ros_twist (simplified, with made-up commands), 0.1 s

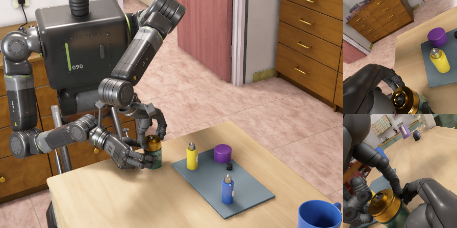R 509 93 39, 16 92 -34, 99 -17 0, 48, tips 15 12 124, 24 75 125, 6 75 125, -10 43 56, -22 42 51. L 505 99 86, 0 0 -100, 53 -85 0, 48, tips 16 -14 124, 24 -77 126, 7 -77 126, -10 -40 66, -21 -39 60. Camera 1627 -186 841, -83 26 -50, 32 95 -4

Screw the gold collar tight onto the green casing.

right_twist: {linear: {x: 0.000, y: 0.000, z: 0.000}, angular: {x: 0.00, y: 0.00, z: 0.00}}
right_gripper: {position: 0.034}
right_thumb: {thumb_x: 0.000, thumb_y: 0.000, thumb_z: 0.000}
right_index: {index_x: 0.000, index_y: 0.000, index_z: 0.000}
right_middle: {middle_x: 0.000, middle_y: 0.000, middle_z: 0.000}
right_ring: {ring_x: 0.000, ring_y: 0.000, ring_z: 0.000}
right_little: {little_x: 0.000, little_y: 0.000, little_z: 0.000}
left_twist: {linear: {x: 0.003, y: 0.005, z: 0.003}, angular: {x: 0.01, y: 0.01, z: -1.43}}
left_gripper: {position: 0.033}
left_thumb: {thumb_x: 0.002, thumb_y: -0.064, thumb_z: -0.008}
left_index: {index_x: -0.009, index_y: -0.090, index_z: -0.009}
left_middle: {middle_x: 0.000, middle_y: -0.078, middle_z: -0.008}
left_ring: {ring_x: 0.000, ring_y: 0.000, ring_z: 0.000}
left_little: {little_x: 0.000, little_y: 0.000, little_z: 0.000}
